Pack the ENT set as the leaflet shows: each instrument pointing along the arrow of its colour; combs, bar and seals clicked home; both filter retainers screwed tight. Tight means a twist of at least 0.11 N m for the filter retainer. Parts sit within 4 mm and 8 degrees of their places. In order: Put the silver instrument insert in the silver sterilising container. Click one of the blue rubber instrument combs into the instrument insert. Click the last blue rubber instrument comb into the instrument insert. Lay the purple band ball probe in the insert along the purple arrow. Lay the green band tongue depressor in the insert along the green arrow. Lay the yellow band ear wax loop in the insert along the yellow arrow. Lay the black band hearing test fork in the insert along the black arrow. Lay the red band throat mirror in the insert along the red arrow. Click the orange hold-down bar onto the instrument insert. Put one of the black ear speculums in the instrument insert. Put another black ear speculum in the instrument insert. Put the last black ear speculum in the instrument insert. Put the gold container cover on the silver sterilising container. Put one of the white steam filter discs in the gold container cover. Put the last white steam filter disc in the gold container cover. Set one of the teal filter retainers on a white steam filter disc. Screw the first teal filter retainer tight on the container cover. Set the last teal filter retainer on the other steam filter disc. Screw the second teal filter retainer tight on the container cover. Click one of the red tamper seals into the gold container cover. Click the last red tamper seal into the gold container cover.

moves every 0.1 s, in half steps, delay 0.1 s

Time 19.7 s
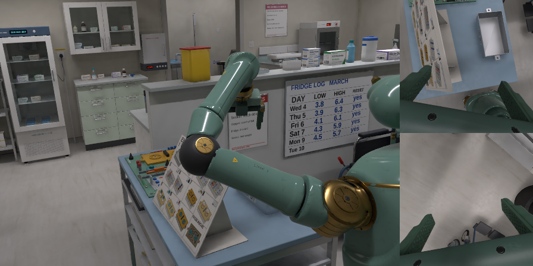C517 R698628556500600500406500534110e747596509 L530576503499589545600500503110e500567425

B499468500
B499474500
B499479500
B500485501
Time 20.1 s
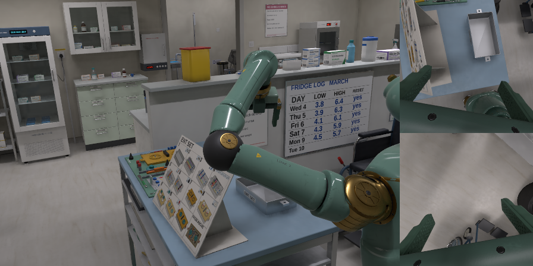C517 R710628561500600500406500534110e759596514 L542576507499589545600500503110e513567430

B500491501
B500496501
B500494507
B499488519
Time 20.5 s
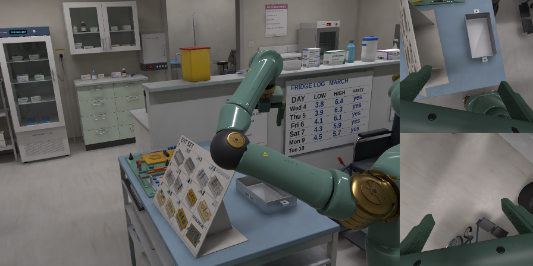C517 R712628562500600500406500534110e763596516 L545576508499589545600500503110e517567431

B499479531
B499471542
B499464553
B499458562
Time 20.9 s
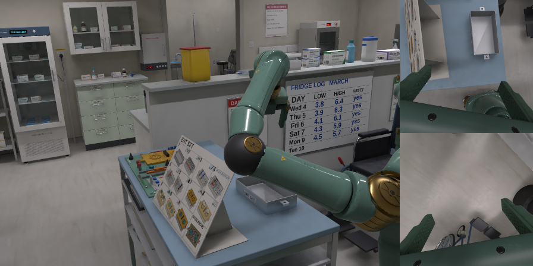C517 R707628571500600500403500524110e763596528 L546576501494589545599500513110e525567423

B500452570
B500448576
B500446579
B500444581
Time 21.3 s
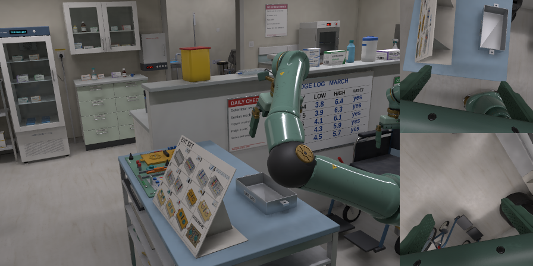C517 R694628588500600500400500504110e758596556 L551576486485589543594500533110e545567406

B500444581
B500445579
B500448575
B499453568
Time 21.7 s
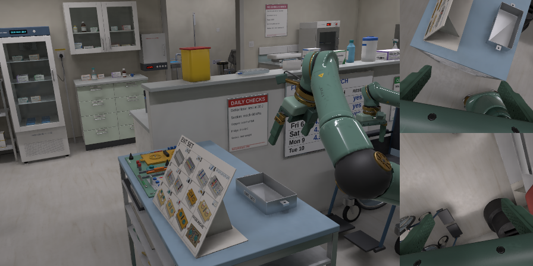C517 R676628603500600500402500480110e745596587 L561576471476589538584500554110e573567391

B499458560
B499464552
B499472542
B499480530
